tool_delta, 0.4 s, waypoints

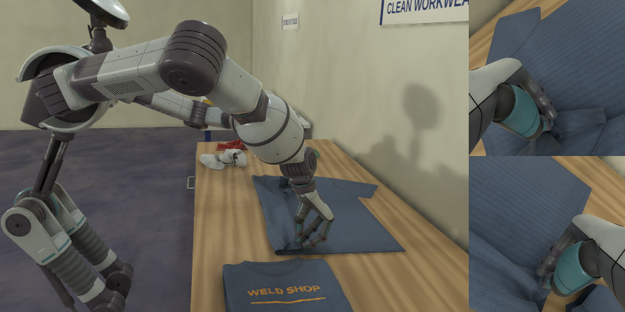R 202 582 1074, -35 94 -2, 94 35 6, 0, tips 19 48 152, 31 59 154, 6 64 153. L 235 581 1546, -34 94 -2, -94 -35 -7, 0, tips 19 -51 152, 31 -61 154, 6 -67 154. Base. Camera 1417, 0 29 96, 100 0 0

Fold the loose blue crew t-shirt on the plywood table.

R500500500500500500525t502487501i499522501m500516501 L500500500500500500525t502517502i498480501m500486500 B500500500
